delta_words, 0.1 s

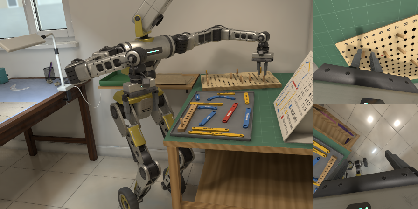R -89 401 1031, 0 100 0, -83 0 -56, 110. L 583 481 1711, 0 100 0, -79 0 62, 26. Base. Camera 564, -3 34 94, 100 9 0

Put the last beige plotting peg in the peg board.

R right 0 L left 35 up 5 near 35 ccw 1 B500500500
